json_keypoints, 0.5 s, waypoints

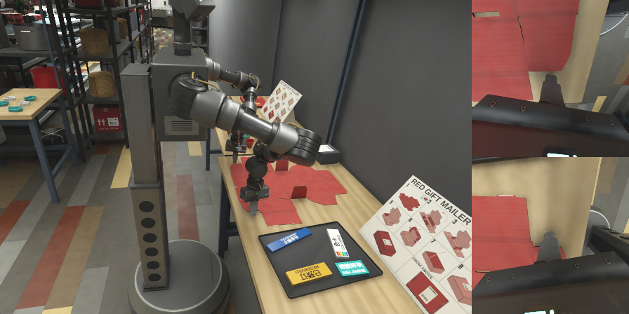R 329 -199 18, 1 -12 -99, -96 -29 2, 0. L 312 238 20, -1 12 -99, -97 22 3, 0. Base. Camera 77 -1100 787, 15 86 -48, 99 -14 6
{"right": {"points": [327.5, -184.2, 136.8, 338.7, -196.2, 17.5, 319.6, -202.0, 18.0]}, "left": {"points": [312.2, 223.5, 138.8, 301.8, 239.9, 19.9, 321.3, 235.5, 19.3]}, "base": [0.0, 0.0, 0.000]}

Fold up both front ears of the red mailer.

{"right": {"points": [329.5, -170.9, 136.9, 340.9, -182.4, 17.5, 321.4, -188.2, 18.0]}, "left": {"points": [312.2, 209.3, 138.8, 301.8, 225.8, 19.9, 321.2, 221.3, 19.3]}}
